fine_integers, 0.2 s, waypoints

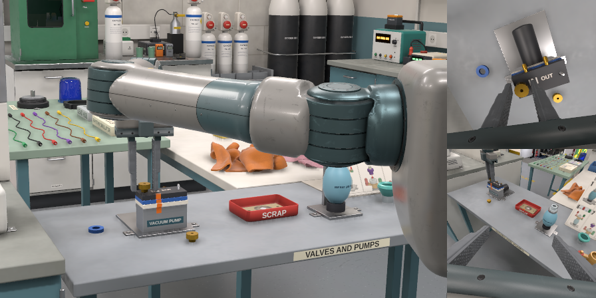R 535 -60 275, 44 74 -51, 85 -53 -3, 128. L 644 589 113, 0 0 -100, 23 -97 0, 38. Base. Camera -1016 413 568, 98 0 -22, 0 -100 2
53525,-6019,27534,-20773,-11317,-11520,12800,64354,58873,11304,-31186,-3687,46,3773,0,0,0

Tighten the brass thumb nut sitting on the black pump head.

53521,-6022,27529,-20762,-11313,-11535,12800,64368,58846,11311,-28370,-13527,-61,3772,49,53,0
